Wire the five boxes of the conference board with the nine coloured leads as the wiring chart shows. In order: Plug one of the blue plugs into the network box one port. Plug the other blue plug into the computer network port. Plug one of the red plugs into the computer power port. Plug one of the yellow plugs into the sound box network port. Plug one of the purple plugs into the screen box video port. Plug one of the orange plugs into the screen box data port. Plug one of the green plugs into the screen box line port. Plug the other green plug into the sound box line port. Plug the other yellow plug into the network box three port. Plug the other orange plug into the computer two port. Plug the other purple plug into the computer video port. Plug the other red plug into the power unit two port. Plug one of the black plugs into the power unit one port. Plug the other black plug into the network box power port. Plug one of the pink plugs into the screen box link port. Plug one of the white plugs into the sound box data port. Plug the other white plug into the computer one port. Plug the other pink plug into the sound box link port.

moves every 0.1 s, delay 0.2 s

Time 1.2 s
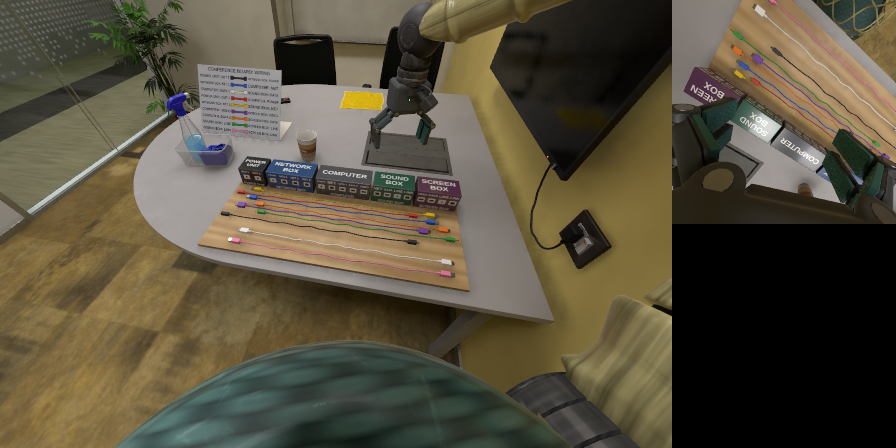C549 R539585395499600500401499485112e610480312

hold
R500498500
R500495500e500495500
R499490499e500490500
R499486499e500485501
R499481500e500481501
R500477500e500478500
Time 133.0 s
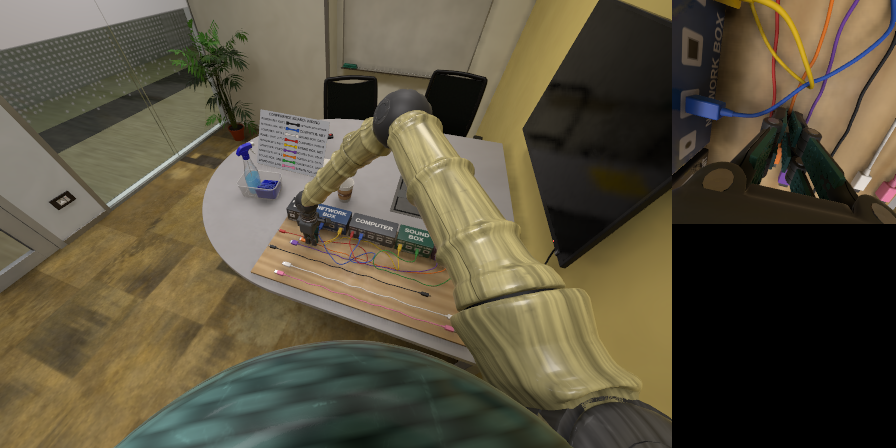C549 R473711413500600500466500406007e531558371

hold
hold
hold
R499500501
R497500502
R495499502500501500500
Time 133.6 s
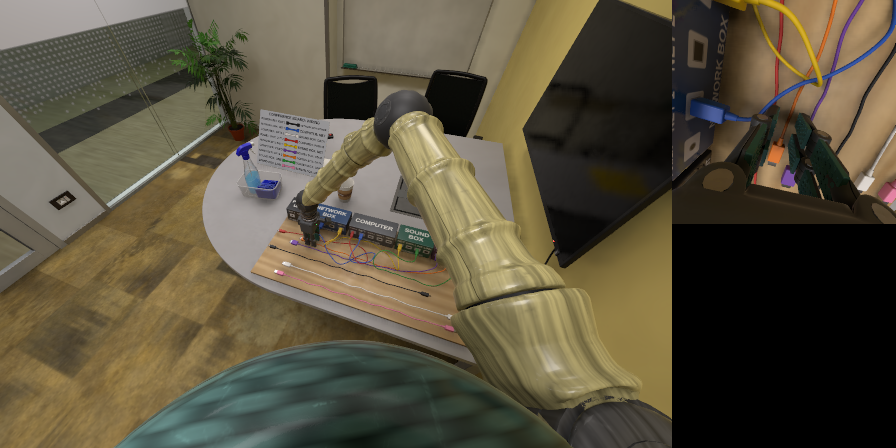C549 R473711414500600500466500406024e532559371

R501500499500500500500
hold
hold
hold
hold
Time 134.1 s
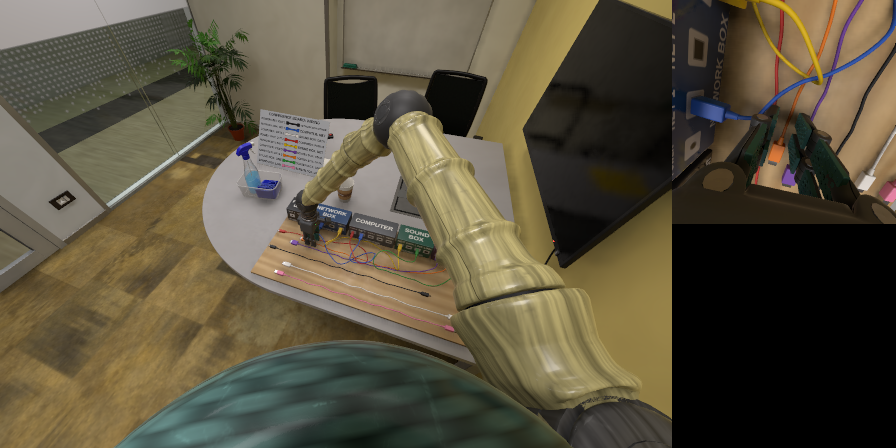C549 R473711414500600500466500406024e532559371

hold
R500500500500500500476
hold
hold
hold
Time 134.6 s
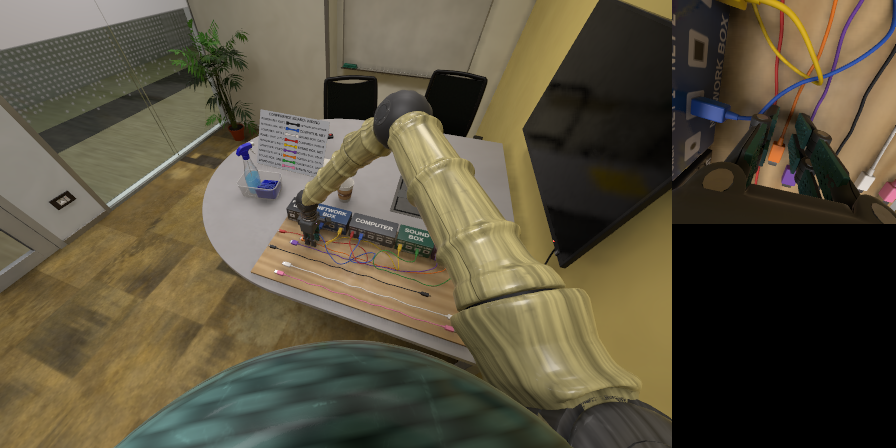C549 R473711414500600500466500406022e532559371

hold
hold
hold
hold
hold
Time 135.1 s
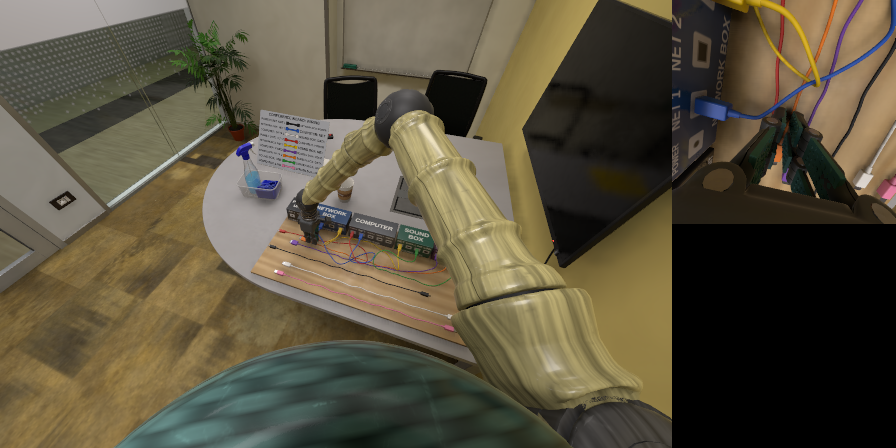C549 R473710414499600500466500406006e532558371

R499501500500502499525
R499501500500503499500
hold
hold
hold
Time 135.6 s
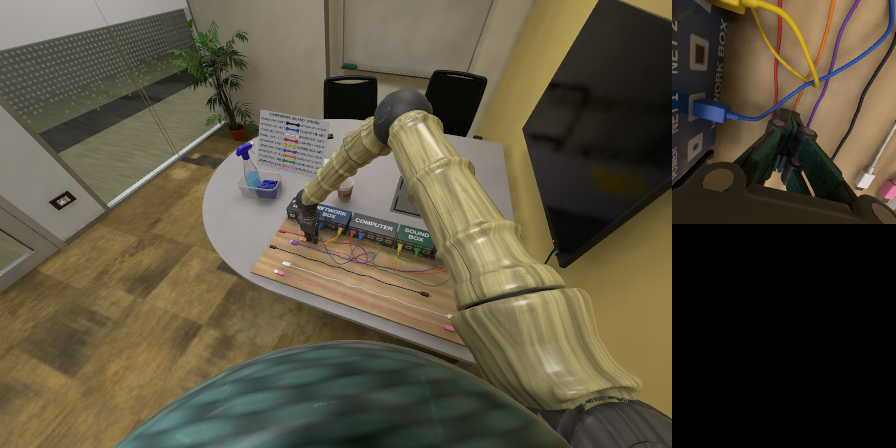C549 R473711414500600500463500407000e531558371

hold
hold
hold
hold
R501497500
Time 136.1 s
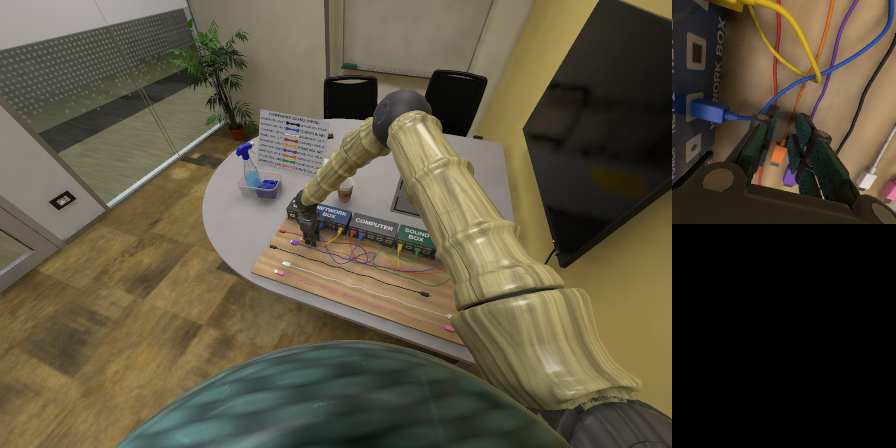C549 R473711414500600500463500407024e531558370

R500484500
R500470501500502500503
R498462500500508500500
R495463499500515500500
R493474499500522500500e493477494
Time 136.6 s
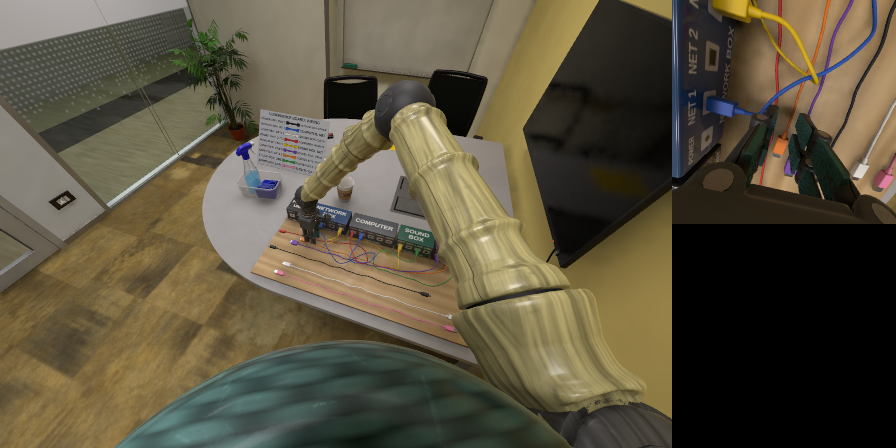C549 R473707414500600500463500407025e532552369

R492488498500526500505
R492496498499528500500
R492498499499528500503
R492499499500528500500
R492500498500527500503
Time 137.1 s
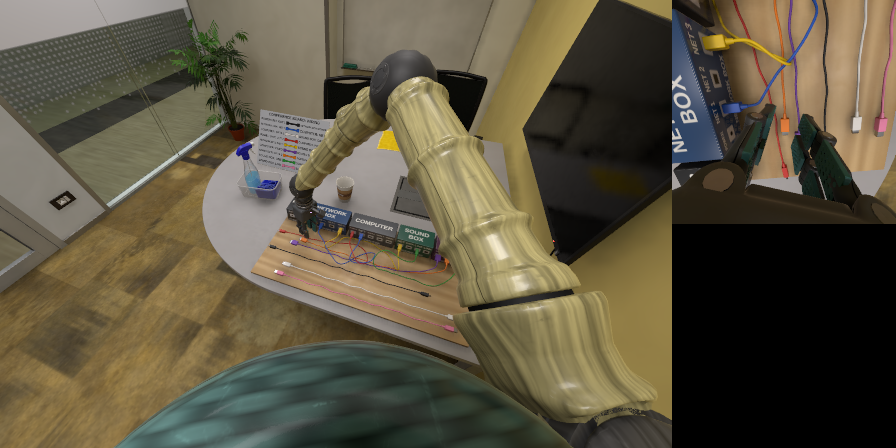C549 R470693413500600500428500431033e527541366

R492501498500528500500
R491502498500528500503e482498494
R492502498500528500500e483500495
R492502498500528500503
R491503498500527500500
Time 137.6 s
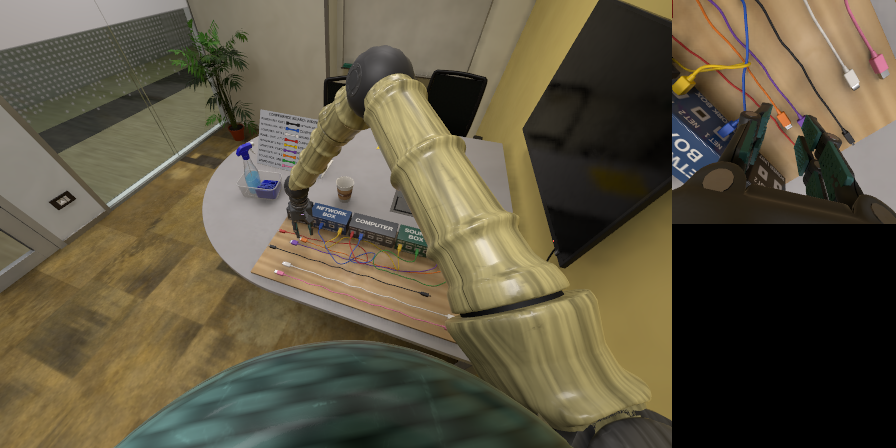C549 R466693413500600500402500478042e516539363

R492505499500527500503
R492508499500528500500
R492512499500527500500
R494517498500520500500
R496521498500513500500
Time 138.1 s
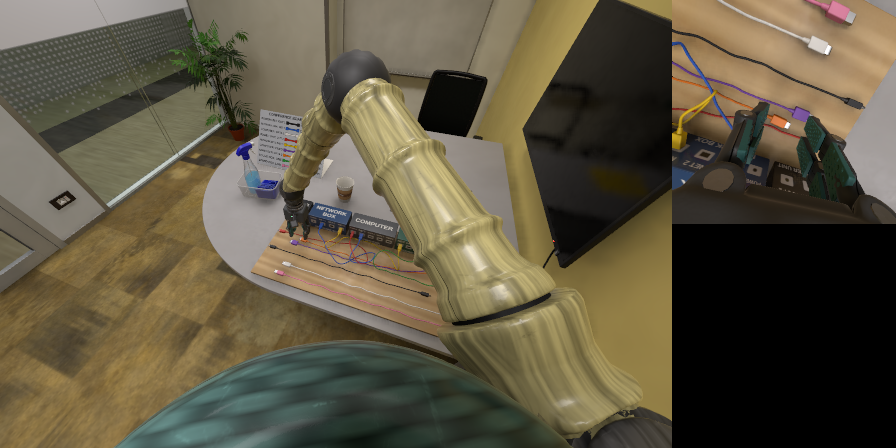C549 R462696412500600499404500527048e506540360

R498518499501507500500
R499513500
R500508500
R500504500
R500501500
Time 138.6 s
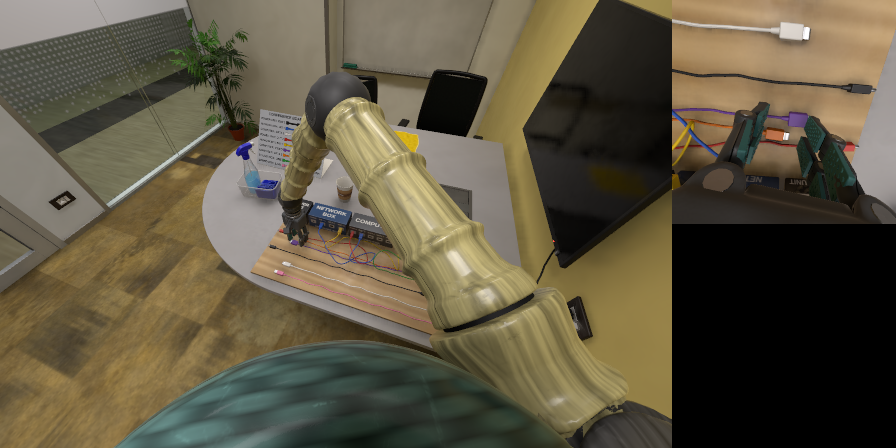C549 R459705411500600500415500553048e499548359

hold
hold
R500500500500500500497
R500502499
R500504499
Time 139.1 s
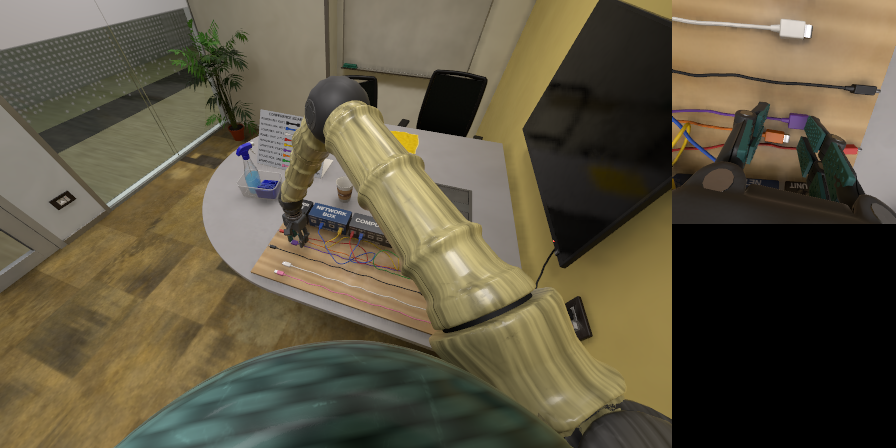C549 R459706412500600500415500553048e499549359

R500505499
R500504500
R500504500
R500504500
R500504499
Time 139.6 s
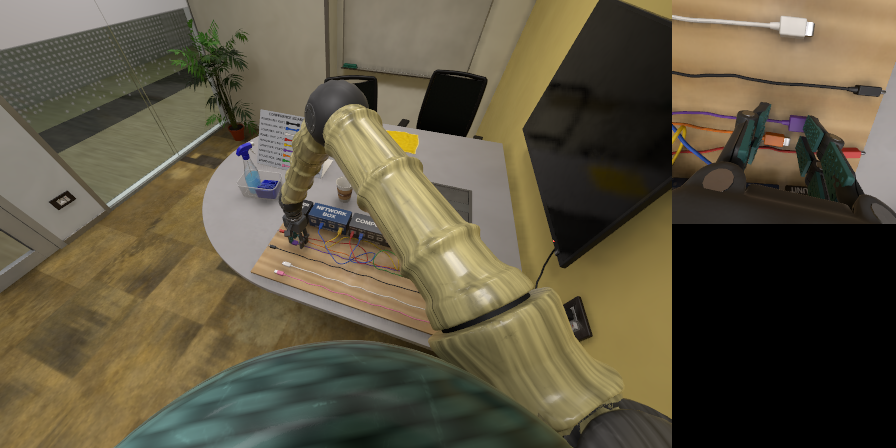C549 R459709412500600500415500553045e499550359

R500503500
R500500500
hold
hold
hold
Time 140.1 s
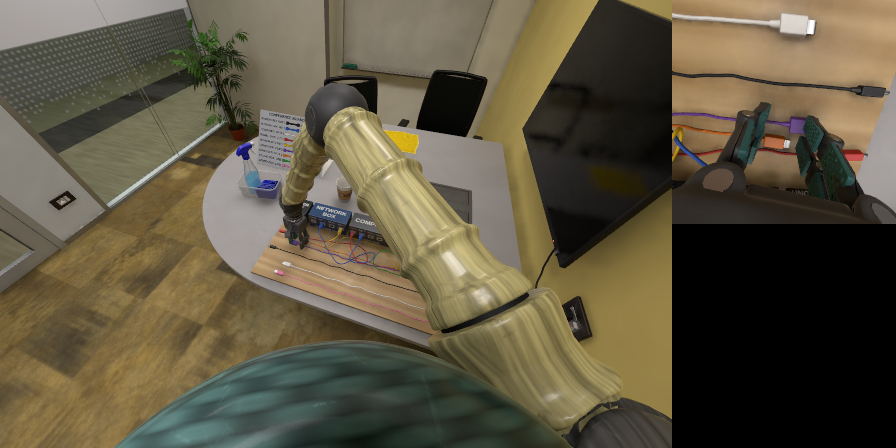C549 R459710412500600500415500553045e499552360

hold
hold
hold
R500499500500500500489
hold
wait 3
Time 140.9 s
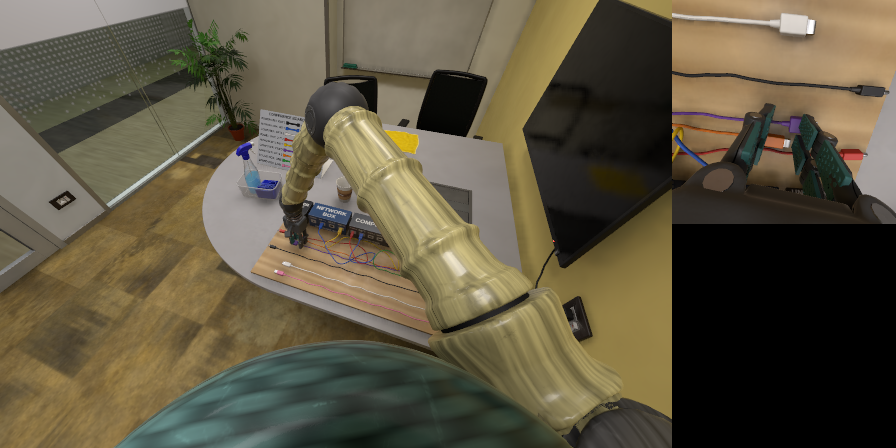C549 R459709412500600500415500552034e499551360

hold
R499500499
R499499499
R499499499
R499500498
hold
R500500499
hold
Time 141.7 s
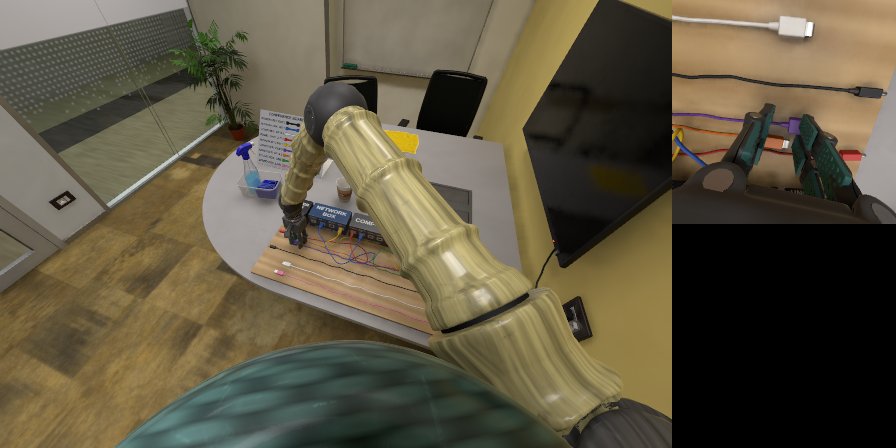C549 R459709411500600500415500552034e498551359

R500499499500500500512
hold
hold
hold
R500499500500499500500
R501494501500494500500
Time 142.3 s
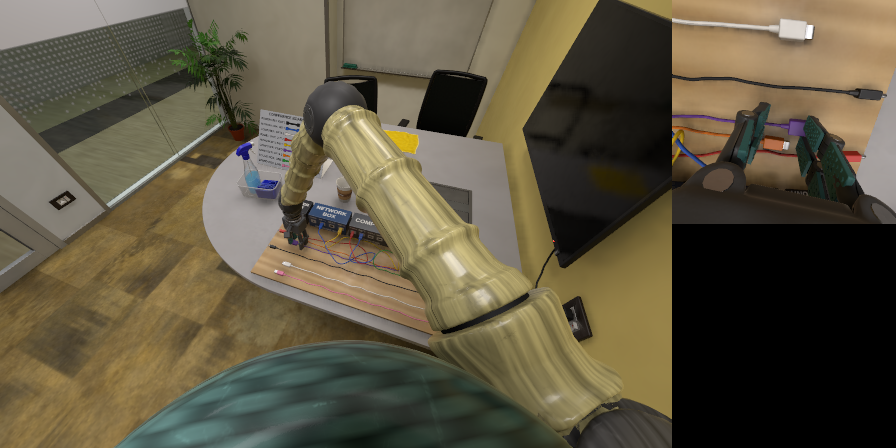C549 R459709411500600500415500553046e498551359

R502489501500487500497
R504490502500479500500
R505495502500473500500
R505499503500471500500
R505500503500471500500
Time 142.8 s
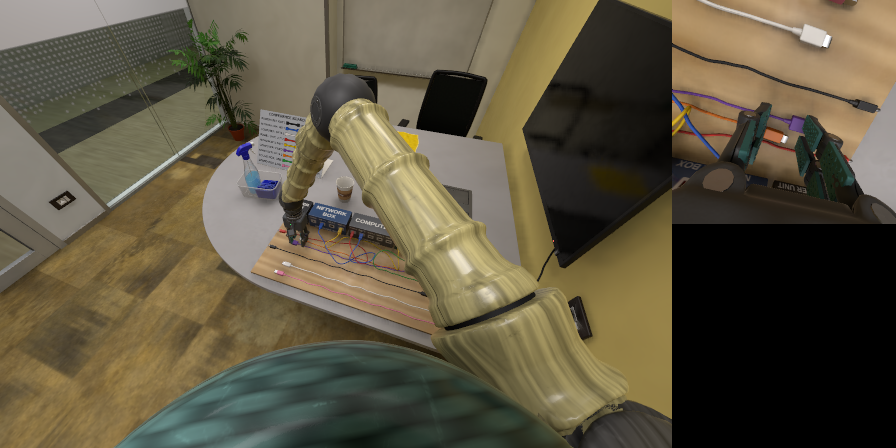C549 R460706411500600500405500530043e501548360

R505500502500470500500
R506500502500470500496e520505508
R505501502500471500500e520506508
R505501503500471500500e518506507
R506500503500471500500e517505506
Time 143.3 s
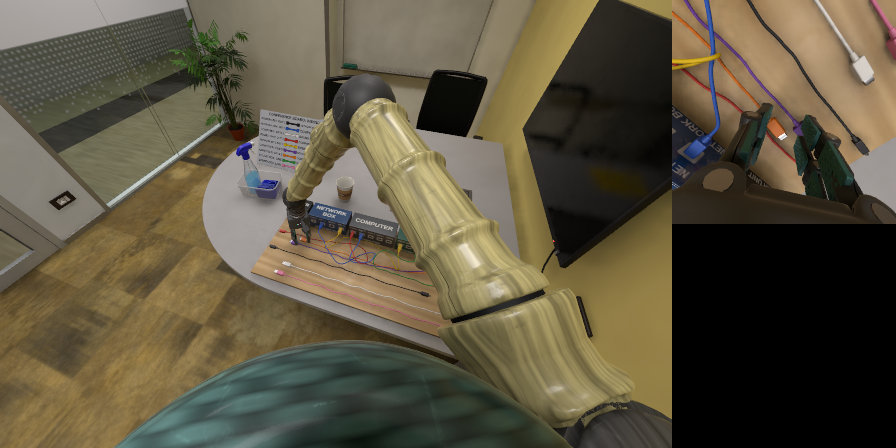C549 R463706413500600500404500473039e511550364

R505500502500471500497e518506506
R505500502500471500500e517507506
R505501502500471500500e517506505
R504501502500473500500e516507505
R504500502500477500500e513506504
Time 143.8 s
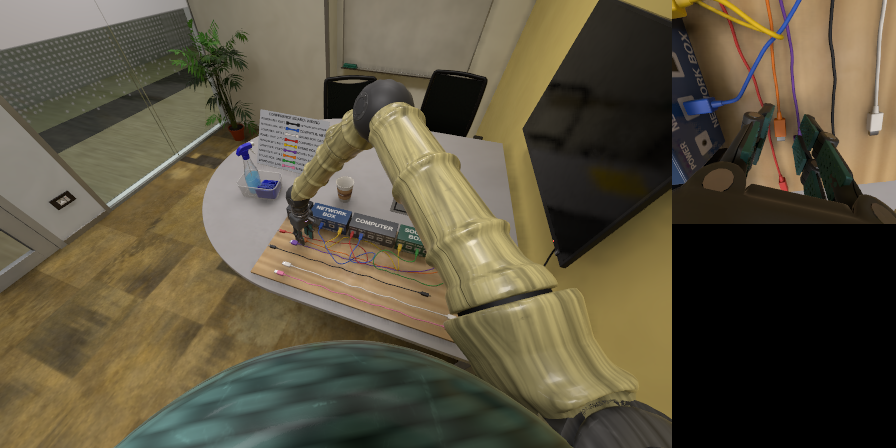C549 R466706414500600500433500426036e521553368

R503500502500484500500e510503502
R502500501500490500500
R501500500500494500500
R500500500500497500500
hold
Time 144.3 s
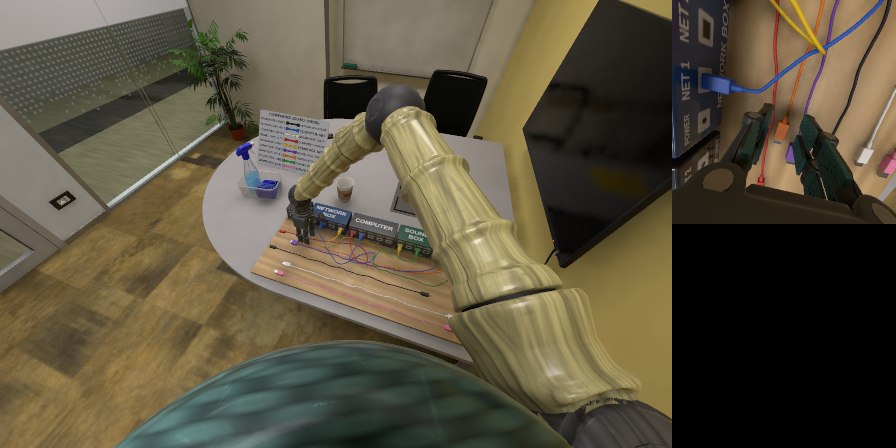C549 R467706415500600500461500408036e527556369

hold
R500500499
hold
R501500499500500500497
R506498496500502500500
R512496494500504500500
R511498494
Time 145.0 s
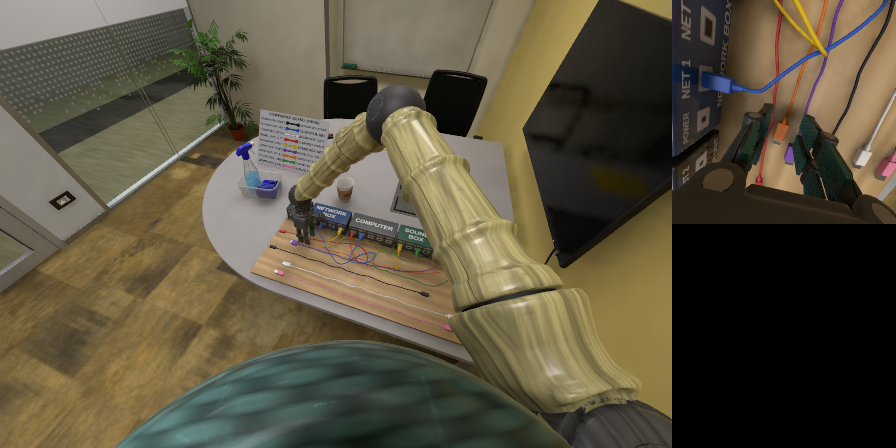C549 R468706415500600500463500407034e528556369

R508501495500502500500
R505503497
R502502499
R501501499
hold
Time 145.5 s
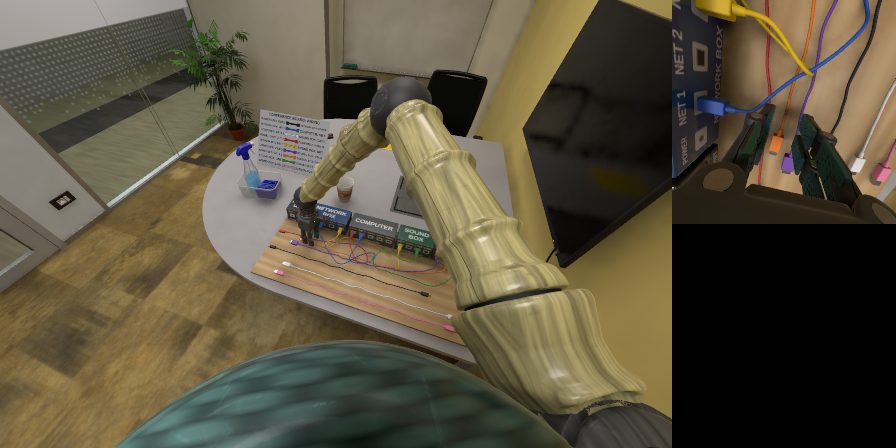C549 R472706412500600500458500409033e529552369

hold
hold
R500501500500501500481
R500503499
R500504499
R499504500
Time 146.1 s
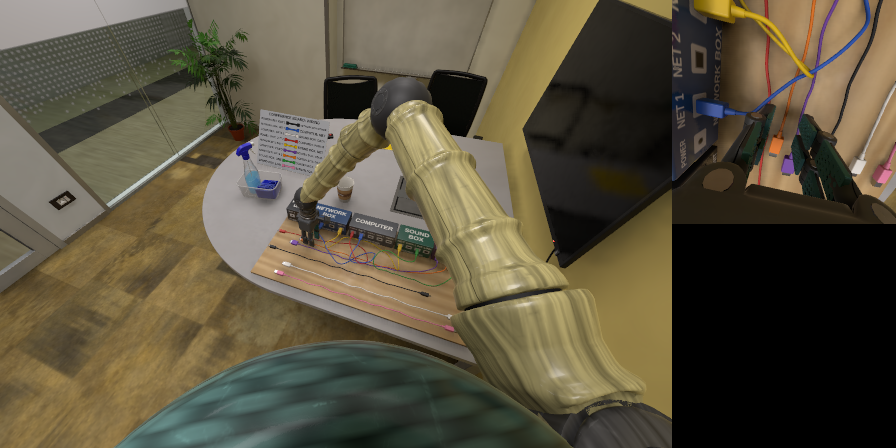C549 R473707412500600500458500409031e529553369

R499505500
R500505500
R500505500
R500505500
R500506499
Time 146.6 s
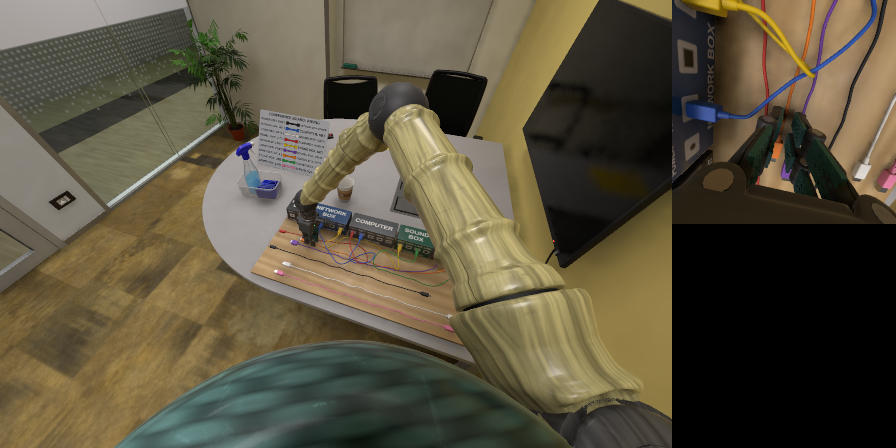C549 R473709412500600500458500409014e529555370

R500506499e500506501
R500505500e500506501
R500505500e500506501
R500500500e500500500
R500499500
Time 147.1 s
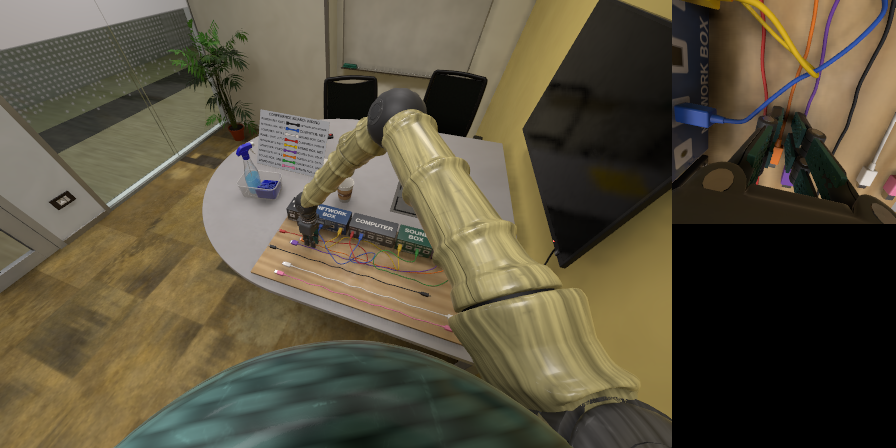C549 R473712412500600500458500409014e528557370

hold
hold
hold
hold
R500500500500500500486
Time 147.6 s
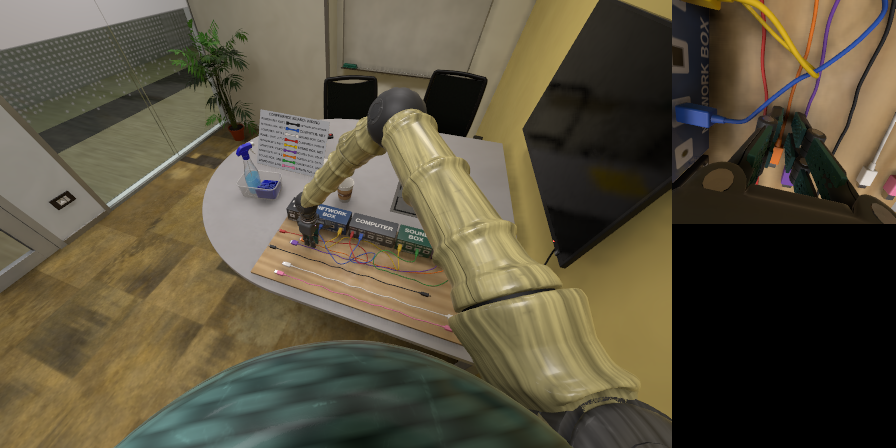C549 R473712412500600500458500409014e528557370

hold
hold
hold
R500499500
R500498501
R501498503
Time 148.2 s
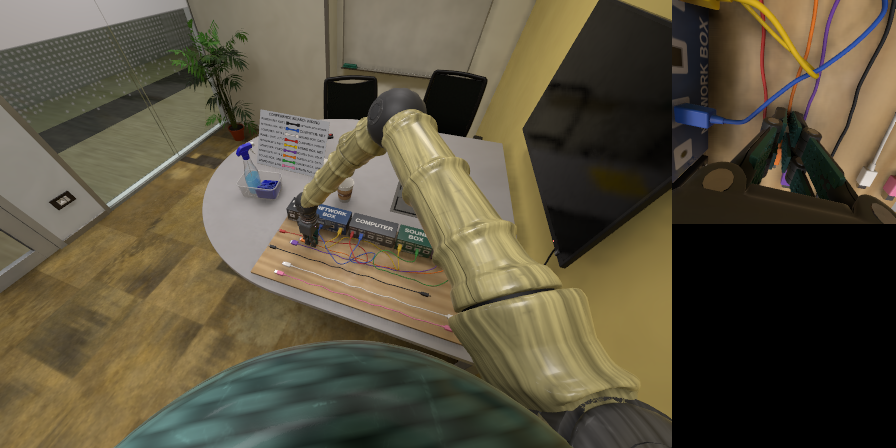C549 R473712412500600500458500409006e528557370

R502499504
R502500504500500500519
hold
hold
hold
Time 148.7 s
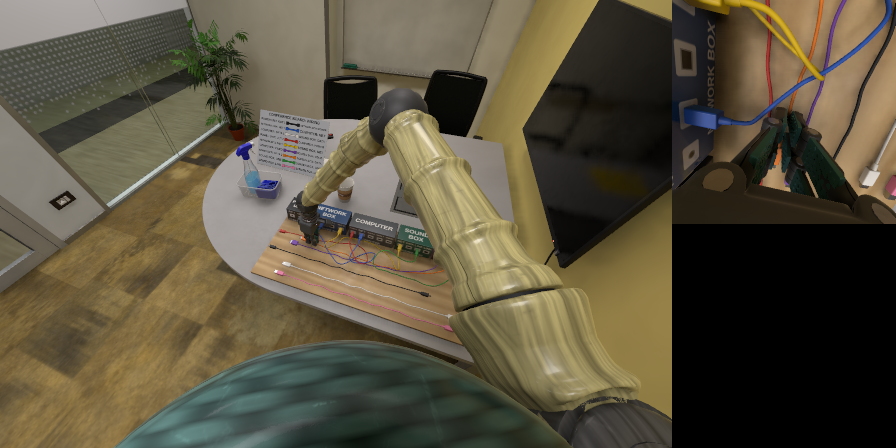C549 R473712413500600500458500409006e529558370

hold
hold
R499500501
R497500502
R496500502
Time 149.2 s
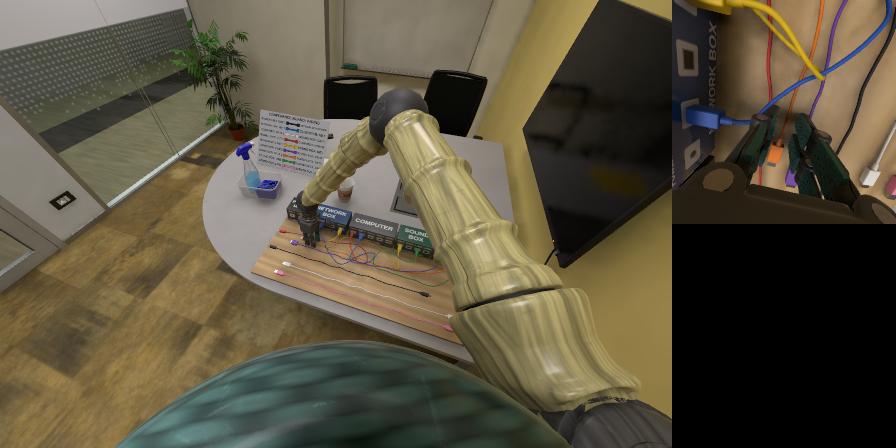C549 R473712413500600500458500409024e529558370

R495500502
R495500502
R494500503501501500500
R501500499500500500500
hold
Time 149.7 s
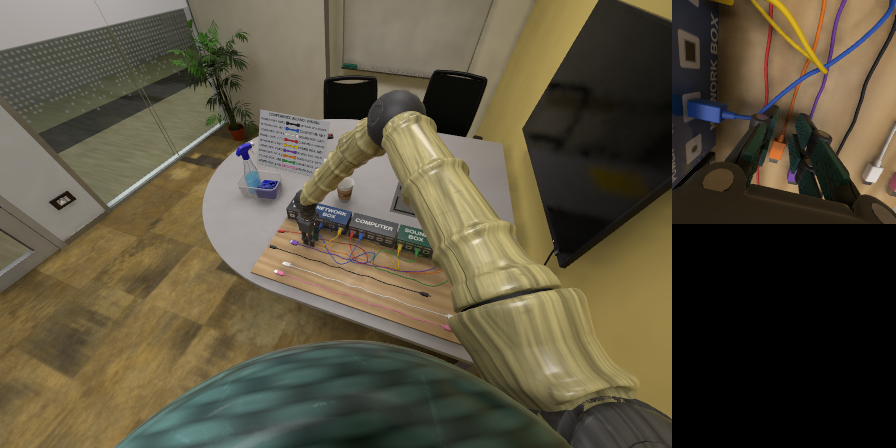C549 R472712414500600500458500409025e528558370

hold
hold
hold
hold
R500500500500500500475
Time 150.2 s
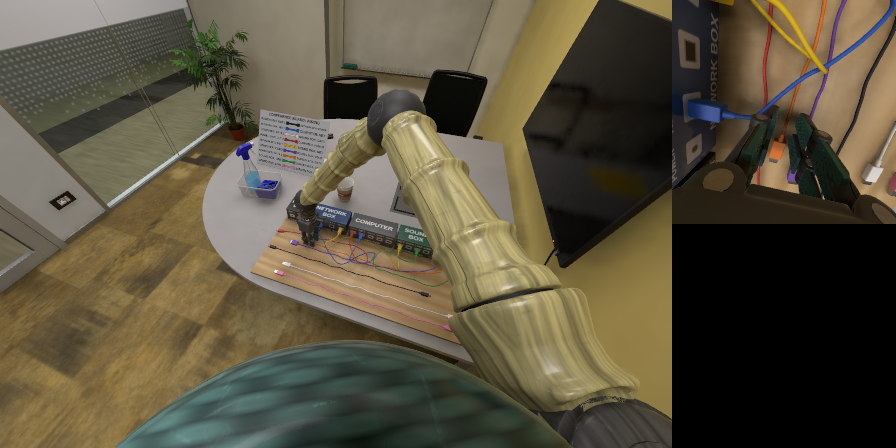C549 R472712414500600500458500409025e528558370

hold
hold
R500500500
hold
hold
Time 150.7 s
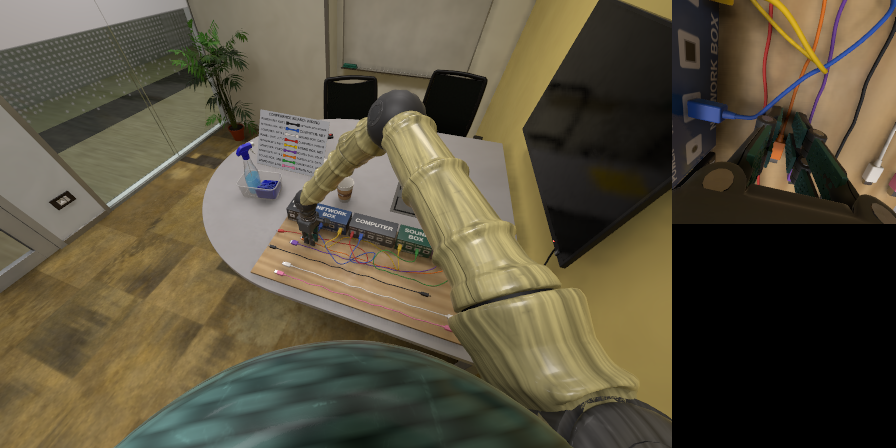C549 R472712414500600500458500409016e528558370

R504485498501501500500
R509470496501504500500
R516465494500513500500
R523472492499523500500
R525482493499528500500
R523492493499529499500
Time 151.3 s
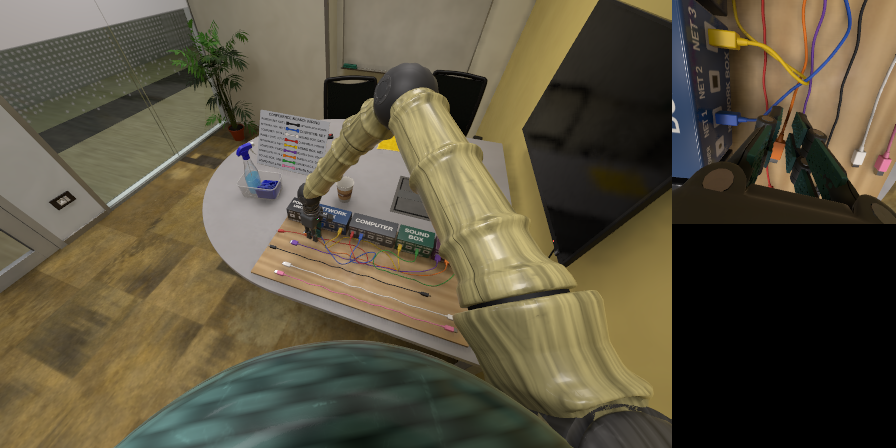C549 R477700412500600501445501416016e530547369

R521497493499529499500e498487496
R520498494500528500500e499488496
R522500493500528500500e497489496
R522500493500529500500e496490496
R523499493500528500500
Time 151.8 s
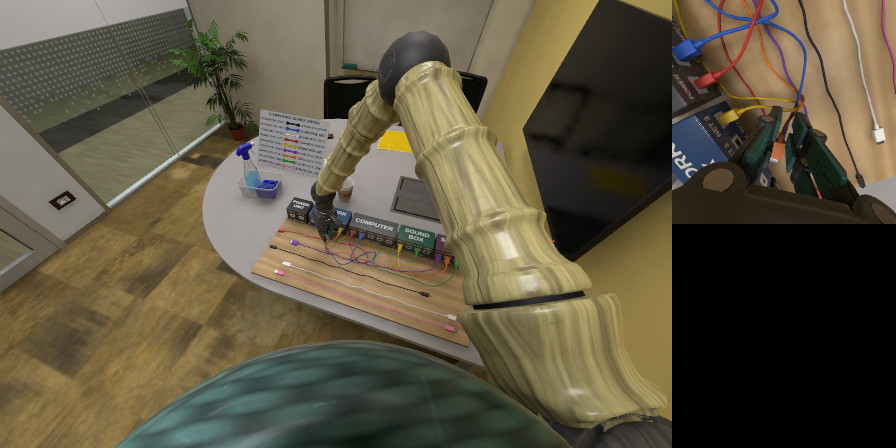C549 R490696408500600500409500458016e531535366

R526499492500528499500
R531499491500528499500
R536499489499528500500
R545500485499525500500
R553500482500519500500
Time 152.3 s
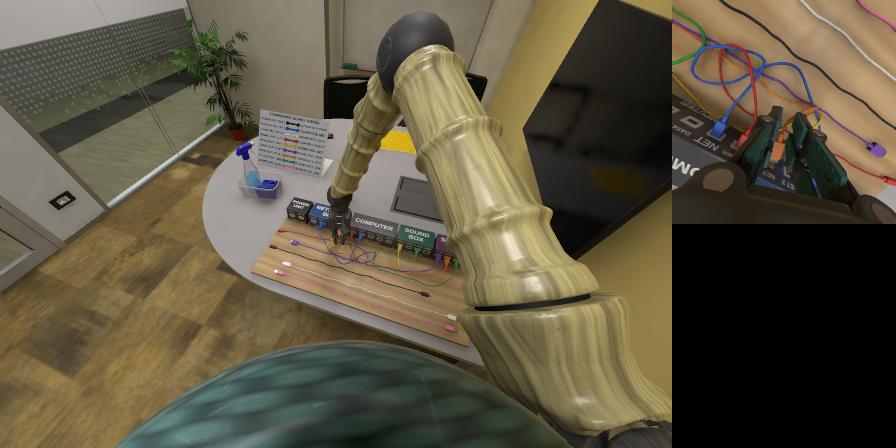C549 R503696404501600501400501506016e529529363

R557499481500511500500
R556500482
R545507489
R532513496
R517514501
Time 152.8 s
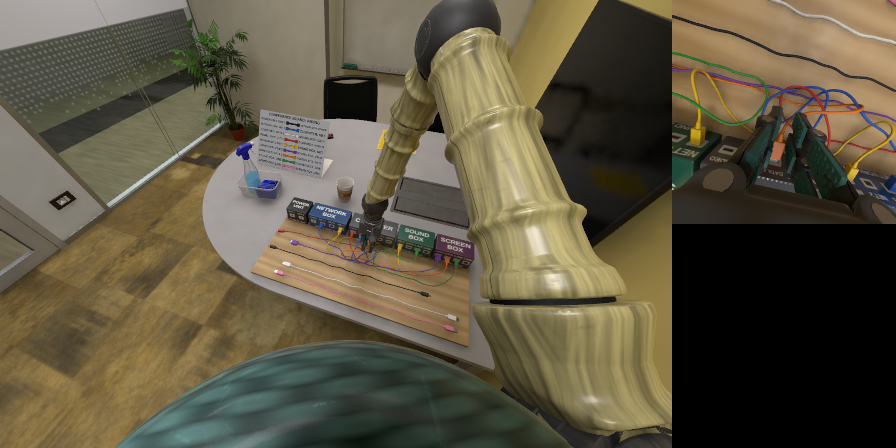C549 R533696394500600500406500535016e543524363

R507511503500500499500
R502507503
R500503502
R500502501
hold
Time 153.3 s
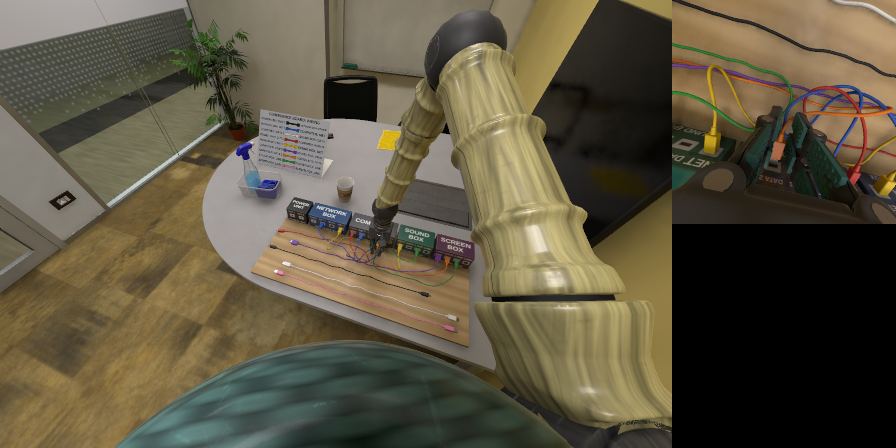C549 R540702395501600500406501535016e549529365

hold
hold
R499499500
R499499502
R500500504
R501500504
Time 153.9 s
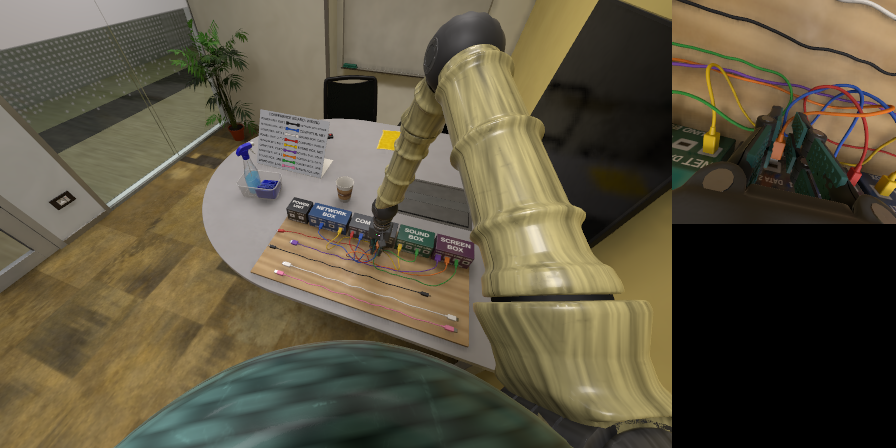C549 R540703395501600500406501535016e549529365

R502500504
R502499505
R501500505
R502500507
R503500507
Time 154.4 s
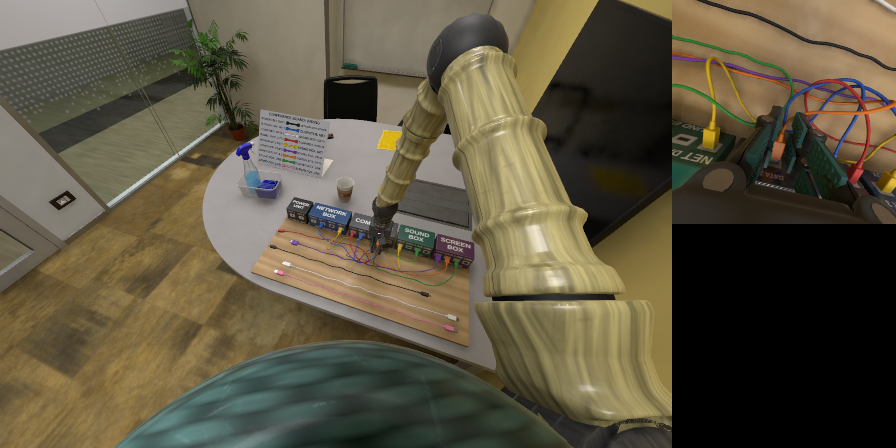C549 R541703397500600499406501535016e551530366

R503500507
R503500508
hold
hold
hold
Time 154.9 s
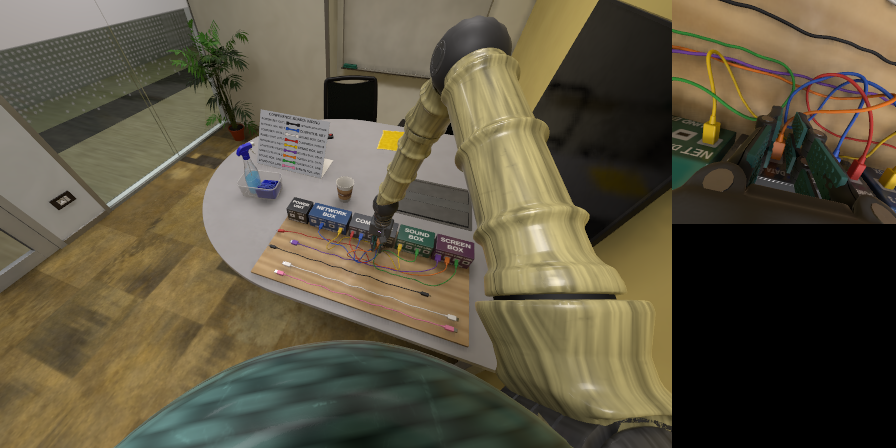C549 R541703399500600499406501535016e552531366

R501500502
R500500501501500500510
R500499500501500500507
hold
hold
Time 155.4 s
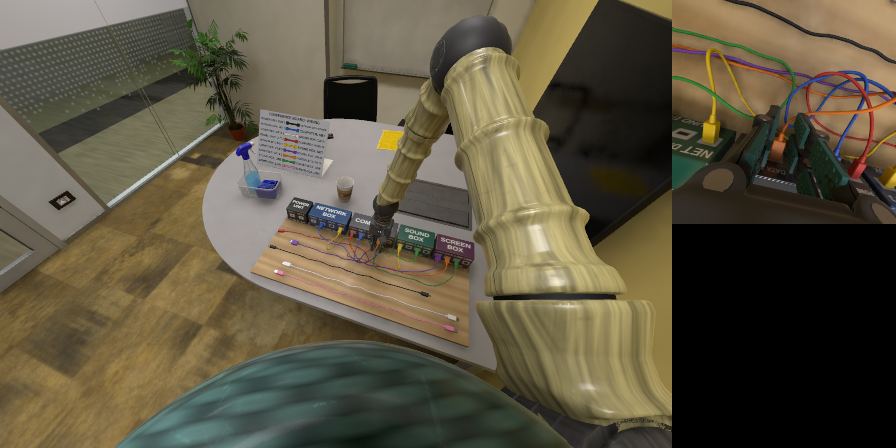C549 R541703399500600499406500535026e552530366

R499498499
R496487497500499500500e500487496
R490475495500496500503e497477492
R473474498500487499500e488480492
R456481501500478499505e480488494
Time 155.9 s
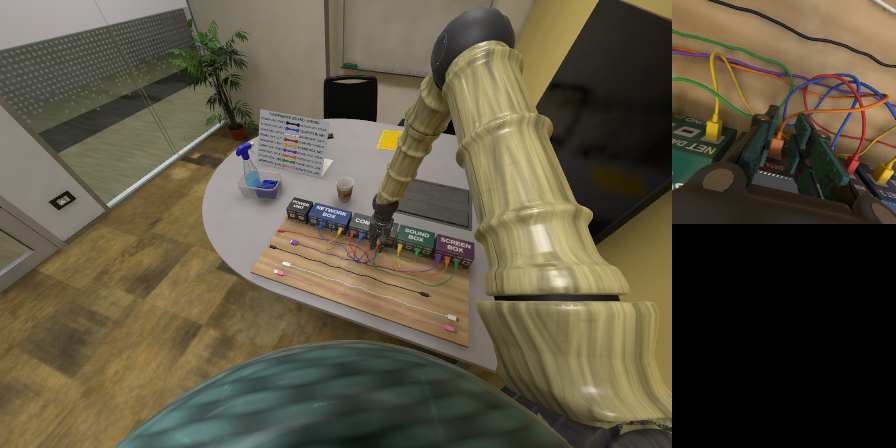C549 R540699398500600500406500534023e551528365

R448491506500473500500e477498498
R448499509500472500500e480508502
R449502509500472500500e482512503
R450501509500473500504e483512503
R448501509500473500500e484514504
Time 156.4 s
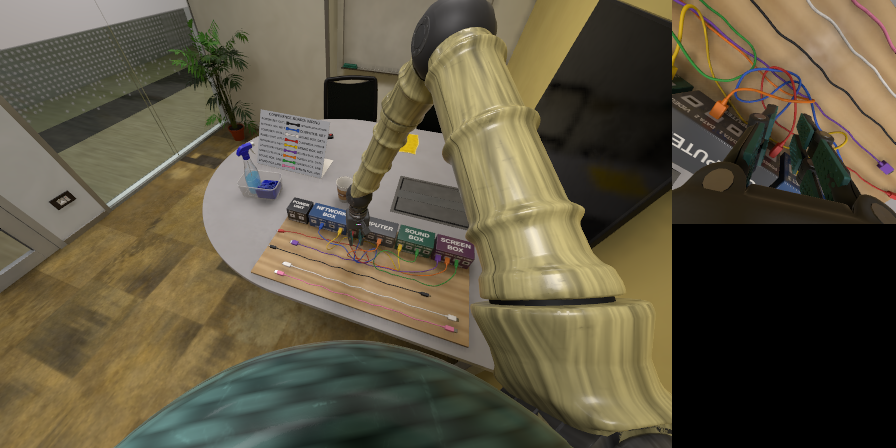C549 R516693401501600500401501490028e542523363

R448502509500472501500e486516504
R450502509500472501500e487517504
R450502509500473500504e487519504
R450501509500473500500
R449503508500473500500
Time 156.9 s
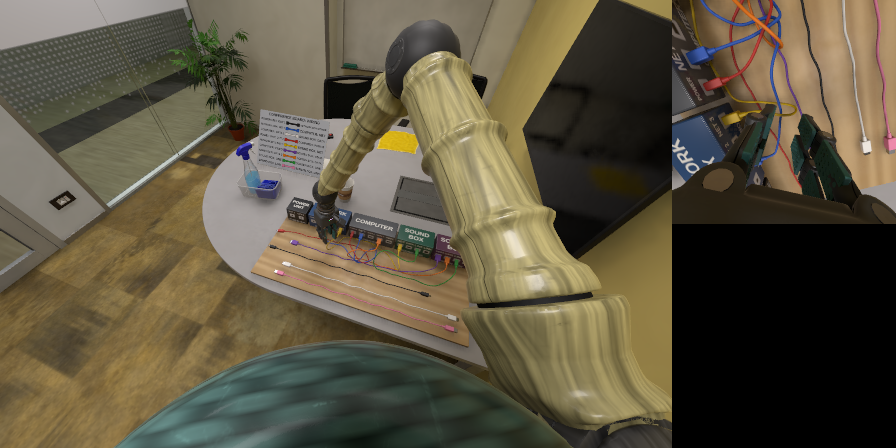C549 R488693406501600500420501440035e533532365

R450506509501473501500
R453512508501474501500
R467520505500482501500
R481525503500490501503
R493521501
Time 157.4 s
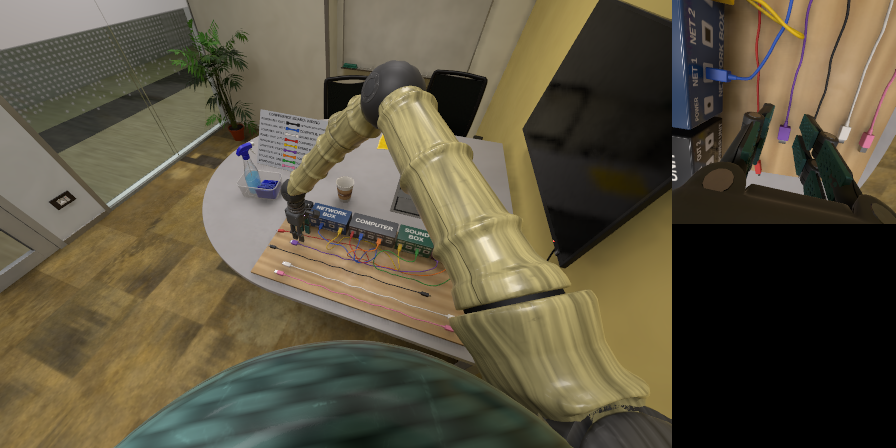C549 R462697411501600500459501409036e524545367

R499513500e499512502
R501507500501500500500
R501504500
hold
hold
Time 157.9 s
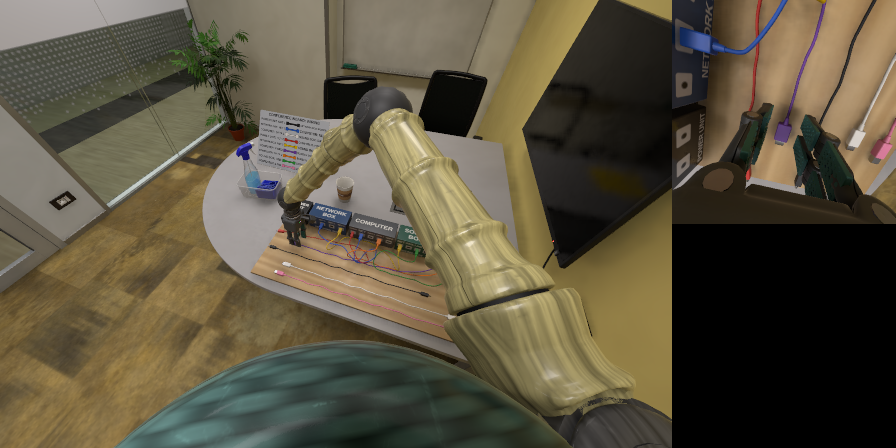C549 R458706412500600500464501407039e521556368

hold
R499501499500500500490
R497503499
R496504499
R496504499
R497504499
